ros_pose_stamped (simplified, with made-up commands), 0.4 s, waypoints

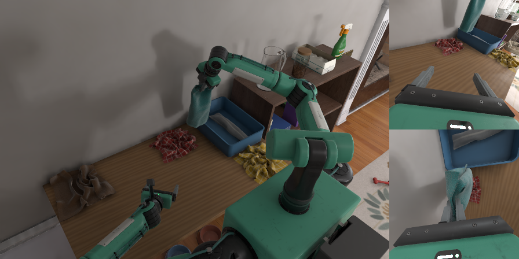R 743 -259 355, 42 1 -91, -91 0 -42, 9. L 528 101 139, 61 -69 -38, -75 -66 1, 100. Base. Camera -157 535 1158, 57 -49 -66, -62 -78 4
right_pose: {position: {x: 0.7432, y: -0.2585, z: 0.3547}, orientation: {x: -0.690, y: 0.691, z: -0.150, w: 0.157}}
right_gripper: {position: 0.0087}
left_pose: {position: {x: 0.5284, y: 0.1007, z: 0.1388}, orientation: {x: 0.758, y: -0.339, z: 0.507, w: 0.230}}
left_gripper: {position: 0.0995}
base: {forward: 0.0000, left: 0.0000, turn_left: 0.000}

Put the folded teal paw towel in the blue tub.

right_pose: {position: {x: 0.8098, y: -0.3768, z: 0.3379}, orientation: {x: -0.681, y: 0.699, z: -0.152, w: 0.159}}
right_gripper: {position: 0.0042}
left_pose: {position: {x: 0.5285, y: 0.1004, z: 0.1387}, orientation: {x: 0.758, y: -0.339, z: 0.506, w: 0.231}}
base: {forward: 0.0000, left: -0.0001, turn_left: 0.000}
